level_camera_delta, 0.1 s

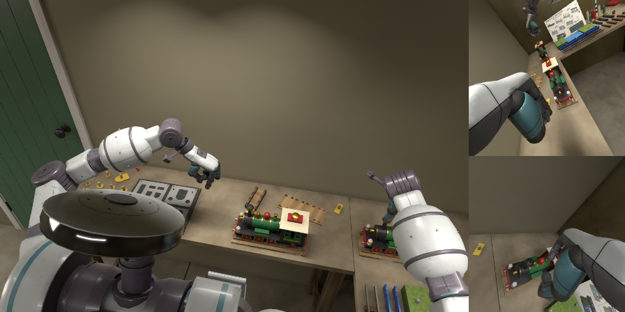R 560 860 713, 0 100 0, 85 0 52, 18, tips 24 32 133, 25 85 135, 9 55 93. L -98 880 877, 0 100 -1, -100 0 6, 0, tips 30 -55 100, 26 -59 154, 8 -54 93. Base. Camera 1115, 0 64 77, 100 -1 0

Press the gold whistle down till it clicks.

R500501500500500500500t500500500i500500500m500500500 L474497502502498500500t500499500i499500500m500500500
